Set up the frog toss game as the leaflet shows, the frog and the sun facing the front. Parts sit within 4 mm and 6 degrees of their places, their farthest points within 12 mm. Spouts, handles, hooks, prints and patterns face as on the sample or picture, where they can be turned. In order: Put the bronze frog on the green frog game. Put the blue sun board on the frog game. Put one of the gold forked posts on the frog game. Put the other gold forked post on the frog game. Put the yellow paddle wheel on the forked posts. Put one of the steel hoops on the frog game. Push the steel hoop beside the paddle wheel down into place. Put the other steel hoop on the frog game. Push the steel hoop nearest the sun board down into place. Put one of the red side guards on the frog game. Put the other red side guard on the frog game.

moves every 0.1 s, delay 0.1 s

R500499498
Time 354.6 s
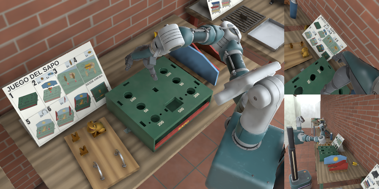C550 R497706453500600500412501548096t515488623i521606624m504606625r487607622l472604602e579692485

hold
R501500499i501500500r500489501l500498501
R501500499i502500500m501500500r500458494l502476507
Rm502500500r502437467l506446496
Rm502500500r503451448l507440468
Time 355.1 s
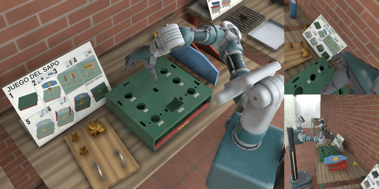C550 R497706453500600499413501548096t515488623i523605624m505606625r488560612l474574609e579692485

Ri501500500l505464455
Rl501491466
Rl500501485
Rr500501495
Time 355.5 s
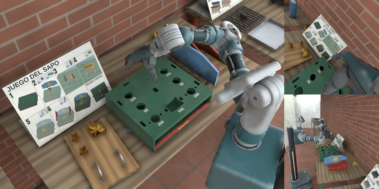C550 R497706453500600499413501548096t515488623i524605624m506606625r490539570l479539562e579692485

R500497498l500500497
R500490498e501491500
R501481499e502483500
R501475498e501479500
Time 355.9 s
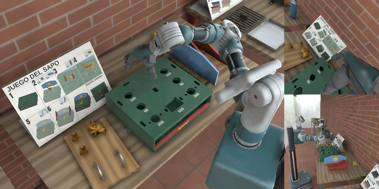C550 R497702453500600499413501548096t515488623i524605624m506606625r490540566l478539559e579688485

R501476498e500480500
R500477498e501479500
R500480499e502481500
R500482499e502483500
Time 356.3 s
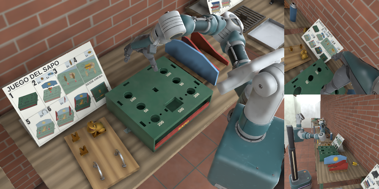C550 R497692453500600500413501549096t515488623i524605624m506606625r490540566l478539559e579679485

R501487498e503486501
R501494498e504492501
Re503496500
hold
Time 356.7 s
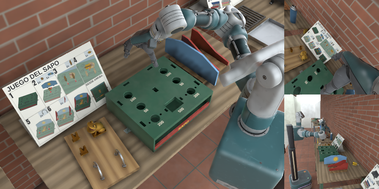C550 R497689453500600499413501548096t515488623i524605624m506606625r490540566l478539559e580674485

hold
R499500498i500498501
R494505496500502500500t500506501i500492501m500494500
R487514494500504500500t500511501i500493501m500488500
R478524492500507500500t500508501i500495500m500489500
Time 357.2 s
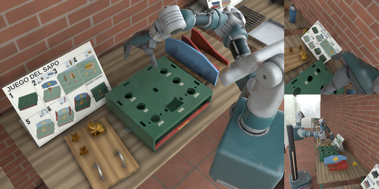C550 R495691452500600499414501550094t515492624i524599626m506602625r490540566l478539559e577675485

R471532490500510500500t500506500i500496500m500495500
R467537488501511500500t500501500i500498500m501500500
R466539487501511501500t500508501i500498501m500497500r500500499
R466539487500511501500t500501500i500499500m500499500r500501500
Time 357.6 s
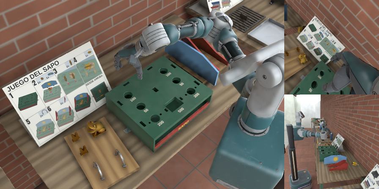C550 R482705449501600500422501562081t515499624i524595626m507595625r490540566l478539559e562681482

R466539488500512501500t500505500i500498500m500498500
R466539488500512500500t500511500i500495500m500495500r500500497l501501498e464515483
R466539488500511500500t500498500i500500499m500501500r500499500l501500500e465514481
R465538488501511501500m500502500
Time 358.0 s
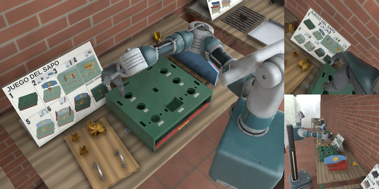C550 R467723444501600499434501575068t515508625i524591626m506591625r490540564l479539558e546687475

R466539488501512501500i500502500r500500502
R469541489500511501500
R473544490500509501500
R480546492500507500500e483520480
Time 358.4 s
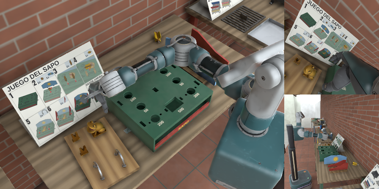C550 R453741440500600500447500585078t515501625i524593626m506593625r490540566l479539559e533697464

R487545494500504500500
R494536497500502501500
R499525499
R500512499
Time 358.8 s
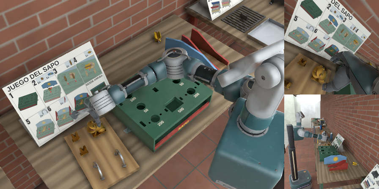C550 R448759438500600500452500588078t515501625i524593626m506593625r490540566l479539559e531704459

hold
hold
hold
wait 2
R501498498
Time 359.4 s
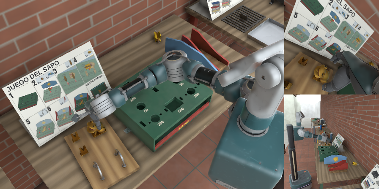C550 R447761438500600500452500588078t515501625i524593626m506593625r490540566l479539559e531705459

hold
hold
hold
R501505500t500503500i500496500m500495500
R502512500501500500500
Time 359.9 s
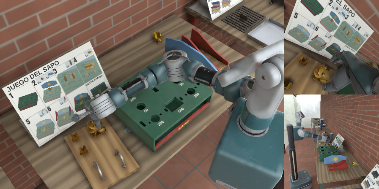C550 R448760438500600500452500588078t515501625i524593626m506593625r490540566l479539559e531705459

R502520500t500504500m500495500
R501524500t500503500i500496500m500495500
R501523500500500499500t500504500m500495500e500508496
R501518499i500496500m500495500e499505496
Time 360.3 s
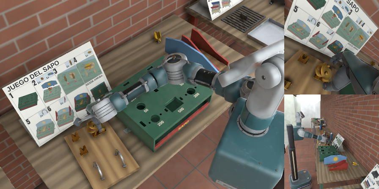C550 R448769439500600500452500588067t515505625i523588626m506586625r490540566l479539559e531709458

R500514499t500503500i500496500m500495500
R501512499t500503500i500496500m500495500
R501507499t500504500i500496500m500495500
Ri500496500m500495500
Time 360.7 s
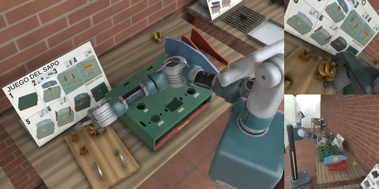C550 R448776439501600500452500587058t515509625i523583626m506580625r490540566l479539559e531711457

Rt500504500i500496500m500499500
Rt500504500i500495500m500501500
Rt500504500i500495500m500501500
Rt500504500i500494500
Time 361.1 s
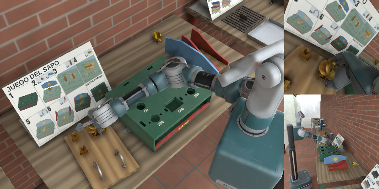C550 R448776439501600500452500587049t515514625i523577626m506579626r490540566l479539559e531711457

Rt500505500i500494500
Ri500494500
Rt500500499i500494500
Rt500505499i500496499m500497499
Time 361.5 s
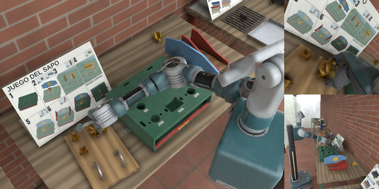C550 R448776439501600500452500588043t515517625i524571626m506579626r490540566l479539559e531711457

Rt500508499m500496499r500500498l500501499
Rt500509499i500497499m500496499l500501498
Rt500509499i499496499m500496499r500500497
Rt500509499i499494499m500495499l500500498
Rt500510499m500494499r500501498
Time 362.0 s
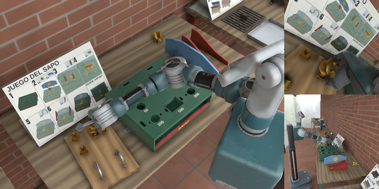C550 R448776439501600500452500588039t515519624i524569625m506577625r490540563l479540557e531711457

Rt501511498i499493498m500493499r500501498l500500498
Rt501513498i499492498m500493499r500501498l500501498
Rt501514497m499492498r499501498
Rt501515497i499491498r499501498l500501498
Rt501517497m500491498r500501498
hold
Rt501519496i499490498m500490498r500500498l501500499
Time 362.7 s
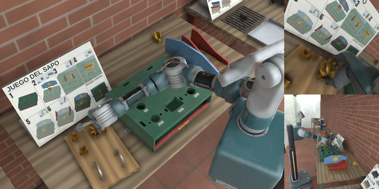C550 R448776439501600500452500588037t515520624i523569625m506576625r490542559l478541554e531711457

hold
R500500498t501521495i499488497m499489497r500500498l500500499
hold
Rt502523494m499488497r500501499l500501499
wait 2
R501493499
